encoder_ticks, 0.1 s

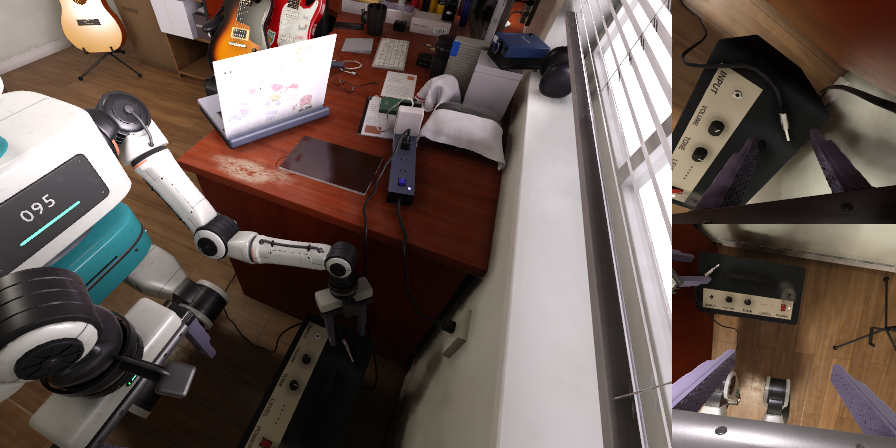R joints 109 29 -86 91 -73 102 -115, 458 -119 814, 0 0 -100, 0 -100 0, 128. L joints 41 -10 17 62 -5 -90 126, 611 181 478, 20 -21 -96, 72 70 -1, 70. Torso joints 87. Camera 678 -120 1299, -23 59 -77, 92 40 4
3284,2380,1070,3089,1216,3212,738,128,2512,1929,2242,2757,1991,1020,3478,70,87

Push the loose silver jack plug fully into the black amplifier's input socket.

3284,2380,1070,3088,1216,3212,738,128,2502,1931,2251,2714,1989,1081,3490,40,87
